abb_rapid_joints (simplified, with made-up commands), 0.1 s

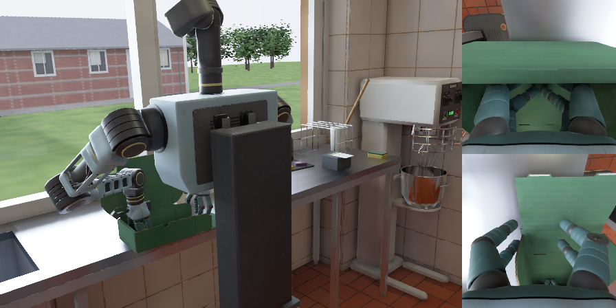R joints 32 44 -52 95 58 -79 -138, 452 -198 954, 2 17 -99, -100 6 -1, 63, tips 19 -39 131, 19 40 131, -19 39 131, -19 -39 131. L joints 48 25 -77 90 54 -79 -121, 430 55 943, 1 -8 -100, 100 -6 1, 4, tips 19 11 127, 19 -9 127, -19 -9 128, -19 8 128. Torso joints 897. Base. Camera -814 630 1553, 76 -61 -24, -63 -78 -4
T_ROB_R: MoveAbsJ [32.2,43.5,-52.2,95.1,58.3,-78.5,-138.1], v10, fine, tool0;
T_ROB_R: g_MoveTo 62.8;
T_ROB_R: Set_thumb [18.8,-39.4,130.8];
T_ROB_R: Set_index [18.6,39.6,130.9];
T_ROB_R: Set_middle [-18.6,39.4,130.8];
T_ROB_R: Set_ring [-18.6,-39.5,130.6];
T_ROB_L: MoveAbsJ [47.9,25.5,-77.1,90.0,54.1,-78.9,-121.4], v10, fine, tool0;
T_ROB_L: g_MoveTo 3.7;
T_ROB_L: Set_thumb [18.7,11.2,127.1];
T_ROB_L: Set_index [18.6,-8.7,126.6];
T_ROB_L: Set_middle [-18.6,-8.5,127.9];
T_ROB_L: Set_ring [-18.6,8.5,127.6];
Set_torso [897.2];
Set_base [0.0,0.0,0.0];

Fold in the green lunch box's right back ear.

T_ROB_R: MoveAbsJ [29.6,45.7,-52.5,101.5,57.3,-78.8,-134.0], v300, fine, tool0;
T_ROB_R: g_MoveTo 63.2;
T_ROB_R: Set_thumb [18.8,-39.6,130.8];
T_ROB_R: Set_index [18.6,40.5,130.6];
T_ROB_R: Set_middle [-18.6,39.8,130.6];
T_ROB_R: Set_ring [-18.6,-39.6,130.6];
T_ROB_L: MoveAbsJ [47.1,25.5,-77.2,88.9,54.7,-77.7,-122.4], v50, fine, tool0;
T_ROB_L: g_MoveTo 14.7;
T_ROB_L: Set_thumb [18.7,16.8,130.1];
T_ROB_L: Set_index [18.6,-15.2,129.6];
T_ROB_L: Set_middle [-18.6,-15.2,129.9];
T_ROB_L: Set_ring [-18.6,15.1,129.6];
Set_base [-0.2,0.0,0.0];
